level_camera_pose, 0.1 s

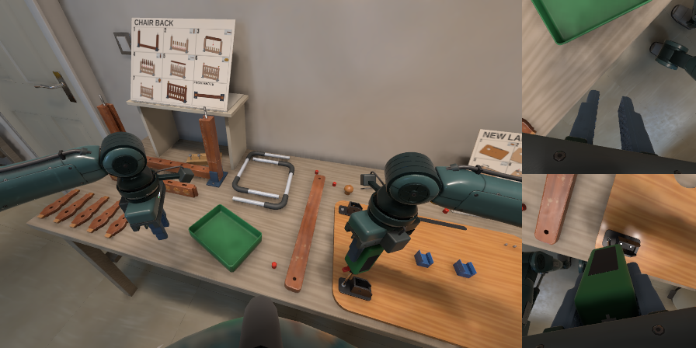R 220 406 226, 0 100 0, 97 0 26, 42. L -229 403 282, 0 100 0, 24 -1 -97, 23. Base. Head 0 40. Camera 593, 0 64 77, 100 0 0
R555601306500600500597500526042 L443601320500600500524499403023 B500500500 E500500

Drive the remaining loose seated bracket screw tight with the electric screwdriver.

R555603306500600500597500524032 L443601321
